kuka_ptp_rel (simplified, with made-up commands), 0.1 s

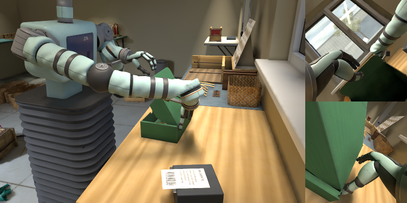R joints 76 22 -59 37 136 -87 -39, 578 -43 864, -20 5 -98, 6 100 4, 81, tips 12 -10 103, 18 89 104, 4 90 105. L joints 28 -2 -45 134 -8 -100 61, 428 -13 1053, 69 -11 -71, -70 11 -70, 18, tips 13 -25 104, 18 -56 105, 3 -57 105. Torso joints 247. Base. Camera 779 -897 1279, -34 87 -35, 93 35 -2

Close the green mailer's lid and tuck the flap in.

R: PTP_REL {A1 -0.06, A2 0.07, A3 -0.01, A4 0.17, A5 -0.03, A6 0.06, A7 0.04}
L: PTP_REL {A1 1.72, A2 0.52, A3 1.24, A4 -1.61, A5 2.62, A6 -1.13, A7 1.35}
L: GRIP(20.7)
L: SET_thumb({thumb_x -0.3, thumb_y 3.5, thumb_z 1.4})
L: SET_index({index_x 0.0, index_y -1.9, index_z 0.9})
L: SET_middle({middle_x 0.0, middle_y -0.7, middle_z 1.1})
